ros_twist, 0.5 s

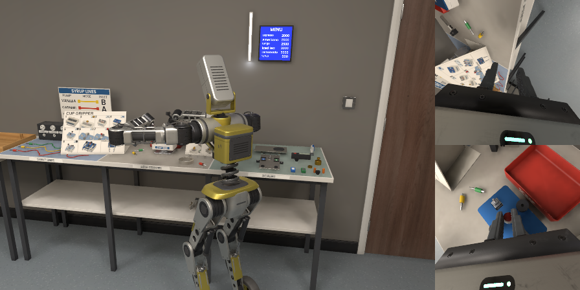R 699 -12 977, 61 16 -77, 25 -97 0, 17. L 506 266 1026, 66 6 -75, -55 72 -43, 39. Base. Camera -1327 1010 1591, 78 -56 -29, -58 -81 1

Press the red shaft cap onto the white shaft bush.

right_twist: {linear: {x: 0.000, y: 0.000, z: 0.023}, angular: {x: 0.00, y: 0.00, z: 0.00}}
right_gripper: {position: 0.000}
left_twist: {linear: {x: 0.000, y: 0.000, z: 0.000}, angular: {x: 0.00, y: 0.00, z: 0.00}}
left_gripper: {position: 0.039}
cmd_vel: {linear: {x: 0.000, y: 0.000}, angular: {z: 0.000}}
